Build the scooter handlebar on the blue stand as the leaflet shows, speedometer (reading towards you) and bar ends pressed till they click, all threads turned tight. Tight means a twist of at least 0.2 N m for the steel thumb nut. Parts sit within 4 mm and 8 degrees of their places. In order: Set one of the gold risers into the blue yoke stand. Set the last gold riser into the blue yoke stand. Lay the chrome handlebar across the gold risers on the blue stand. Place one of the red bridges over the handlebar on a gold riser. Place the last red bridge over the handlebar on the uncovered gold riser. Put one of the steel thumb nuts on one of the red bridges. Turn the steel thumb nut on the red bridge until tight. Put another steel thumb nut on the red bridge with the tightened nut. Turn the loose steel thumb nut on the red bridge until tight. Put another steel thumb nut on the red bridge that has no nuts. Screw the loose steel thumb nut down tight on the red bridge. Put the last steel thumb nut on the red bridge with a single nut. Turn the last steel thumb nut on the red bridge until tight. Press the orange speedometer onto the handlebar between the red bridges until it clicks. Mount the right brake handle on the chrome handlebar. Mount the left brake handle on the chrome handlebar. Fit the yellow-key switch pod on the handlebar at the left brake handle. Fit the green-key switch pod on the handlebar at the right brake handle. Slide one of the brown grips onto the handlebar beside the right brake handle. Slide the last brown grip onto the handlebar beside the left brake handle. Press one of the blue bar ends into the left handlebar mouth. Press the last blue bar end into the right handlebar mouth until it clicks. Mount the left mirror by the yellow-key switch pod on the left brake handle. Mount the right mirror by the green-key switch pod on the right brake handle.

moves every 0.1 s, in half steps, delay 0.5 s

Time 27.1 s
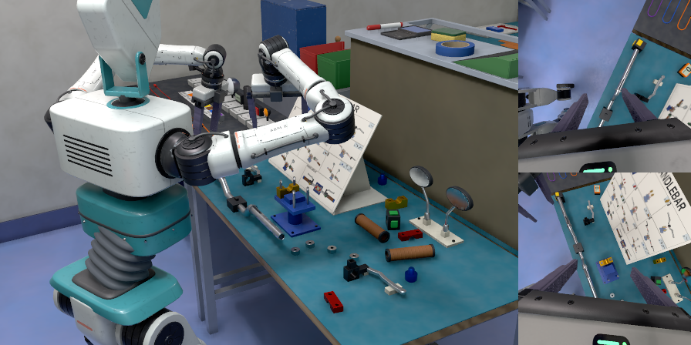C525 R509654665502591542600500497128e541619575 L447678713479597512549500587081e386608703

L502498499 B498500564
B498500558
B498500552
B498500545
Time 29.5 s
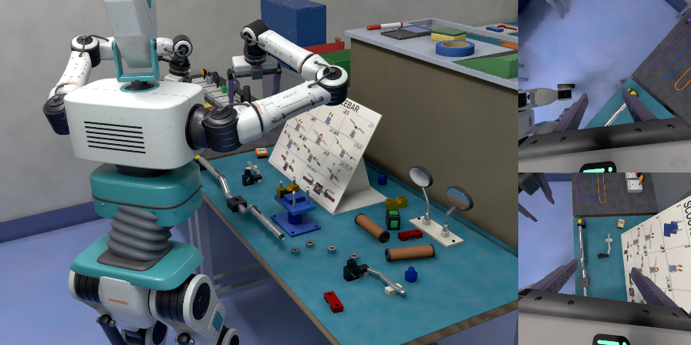C525 R498654717493591542598500517128e550619634 L429678752476597507531501595081e375608733

L496498499
hold
L500500500500498500500
R501500502
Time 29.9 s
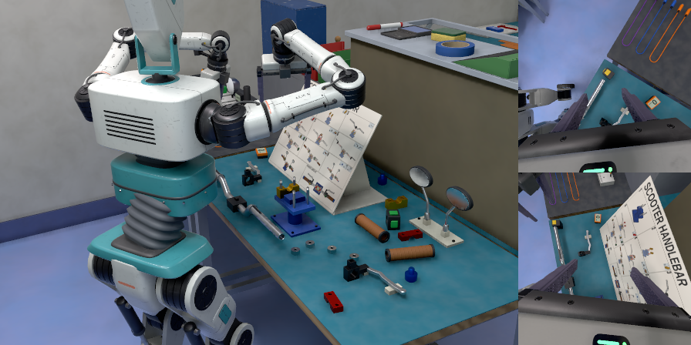C525 R519654718499591542600500503128e557619629 L454678762478597511544500590081e395608748

hold
hold
hold
R508502493495512497460
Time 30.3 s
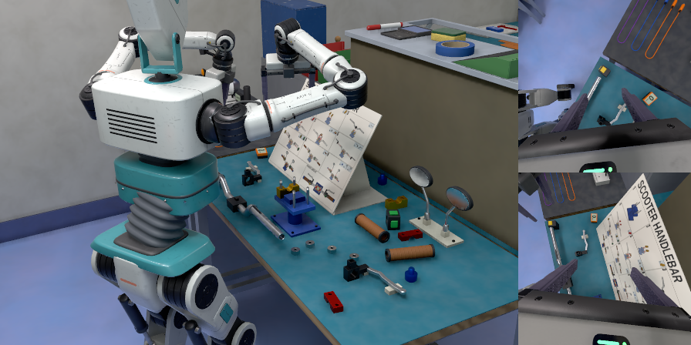C525 R519654717499591542600500502128e557619629 L455678762478597511545500589081e395608748

R516506486490526495460
R523510480484540495460
R529514472479552494460
R532516464475558494460
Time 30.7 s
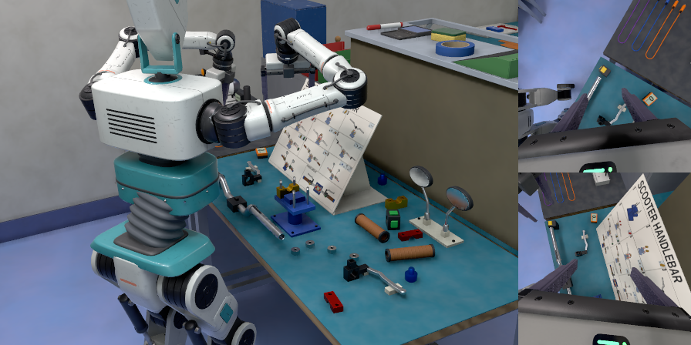C525 R519654718499591542600500502128e557619629 L455678762478597511544500590081e396608748

R530516458473560496460e481466525
R526516451474560498463e480452511
R527516447473560502500e481448500
R525518443475562506500e482452496
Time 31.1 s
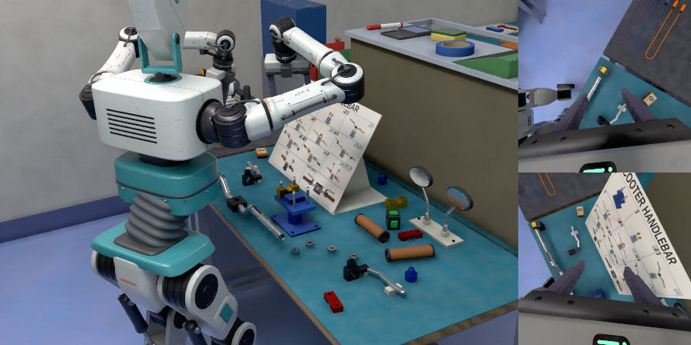C525 R523656714511594532598496479088e555616632 L455678762478597511544500590081e396608748

R525518441475562508500e488466489
R523518442477560512500e493476485
R525516441477560514500e503494482
R525516441480560515500e515514476
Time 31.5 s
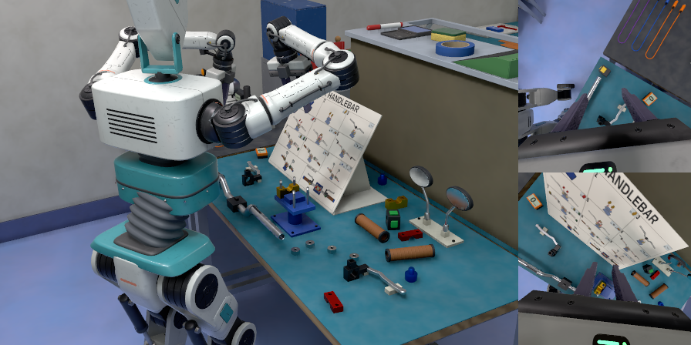C525 R530660704522597504578485440036e551609637 L455678762478597511544500590081e396608748

R525516441483560518500e523526467
R527516443484560522500e524528458
R528516444487560523500
R530516450489560523500
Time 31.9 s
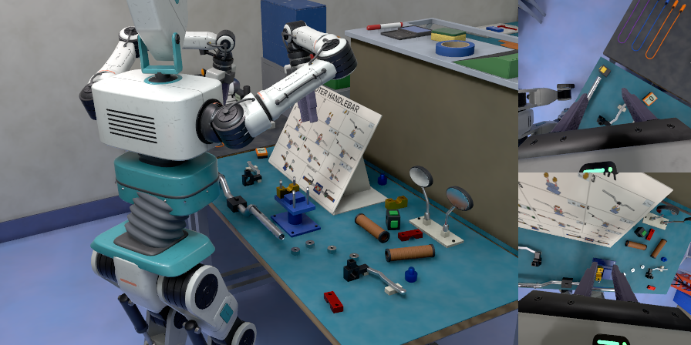C525 R536664690507597475539474412036e549601633 L455678762478597511544500590081e396608748

R533514453491560524500
R537514458496560525500
R539516464498558526500
R542516474502558525500
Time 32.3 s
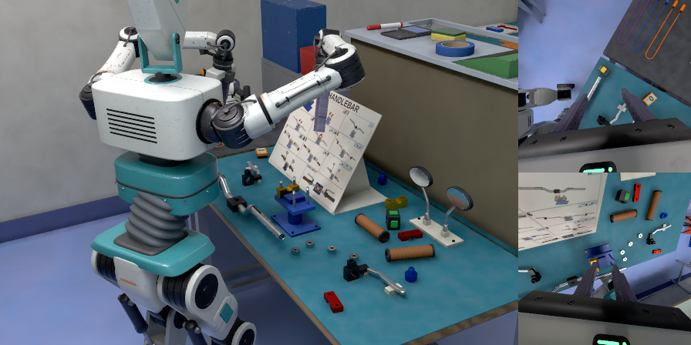C525 R541667678482593467505467406036e553605627 L455678762478597511544500590081e396608749

R546516481504560524500
R550518492508560525500
R556520505512560523500
R559524520513560521500
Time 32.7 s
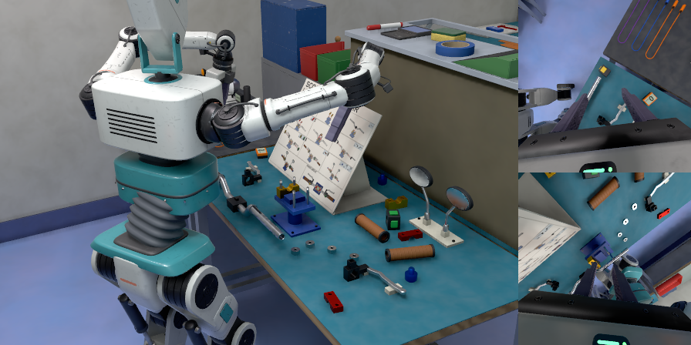C525 R550671668447583481465459416036e558616610 L455678762478597511544500590081e396608749

R561528537515558520500
R559532556514552516500
R554532568513544513500
R542526562511532507500
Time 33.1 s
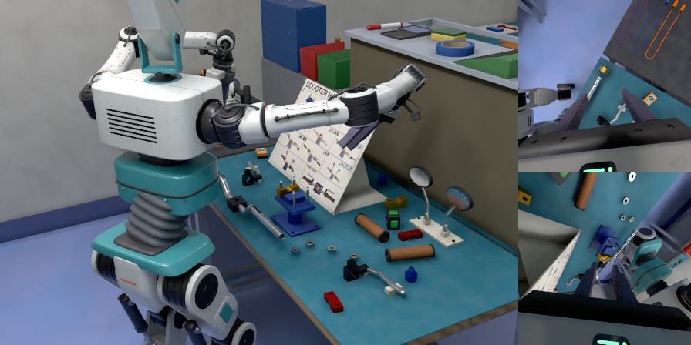C525 R561675666431571515439454436036e559624599 L455678762478597511544500590081e396608749

R525518544507520502500
R509508522
R503502508
R501500502
